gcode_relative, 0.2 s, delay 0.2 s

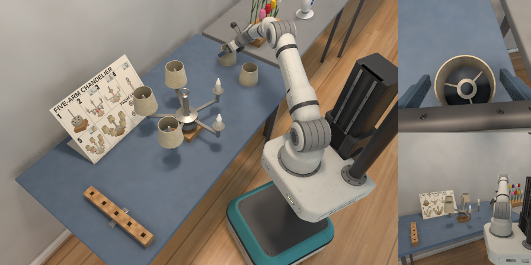R -61 -791 70, 23 -59 -78, -93 -36 0, 110. Base. Camera 676 426 1157, -25 -56 -79, -90 43 -2

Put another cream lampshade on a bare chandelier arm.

G91 G1 X0.0 Y0.0 Z0.0 A0.0 B0.0 C0.0 S82.8
